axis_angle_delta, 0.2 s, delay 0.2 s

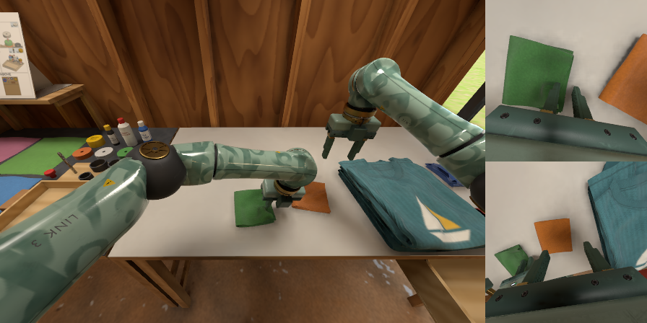R 589 -289 994, 0 1 -100, -9 -100 -1, 66. L 517 -100 848, 21 13 -97, 8 -99 -11, 24. Base. Head 0 40. Camera 180 0 1313, 76 0 -65, 0 -100 0

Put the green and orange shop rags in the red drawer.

right position: 0.0 0.0 0.0
left position: 0.2 -1.8 1.8; rotation: -0.99 0.16 -0.01 6.7; gripper: 2.7
base: 0.0 0.0 0.0
